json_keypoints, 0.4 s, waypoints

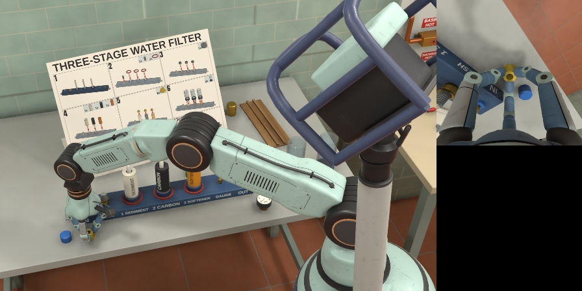R 653 2 22, -1 0 -100, 63 78 0, 16, tips 0 -16 146, 15 8 146, -14 8 146. Base. Camera -3 930 1266, 22 -72 -65, -95 -30 1
{"arm": {"points": [653.7, 1.5, 142.1, 641.3, -12.4, 22.1, 664.3, 15.9, 22.0], "thumb": [0.0, -15.5, 146.1], "index": [14.9, 8.4, 146.1], "middle": [-13.9, 8.1, 145.9]}, "base": [0.0, 0.0, 0.000]}

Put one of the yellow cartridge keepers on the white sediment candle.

{"arm": {"points": [642.5, -23.0, 198.6, 634.9, -31.1, 78.7, 648.4, -14.4, 78.6], "thumb": [0.0, -4.1, 140.5], "index": [-0.8, -0.9, 137.5], "middle": [1.1, -0.2, 137.5]}, "base": [0.0, -0.2, 0.001]}
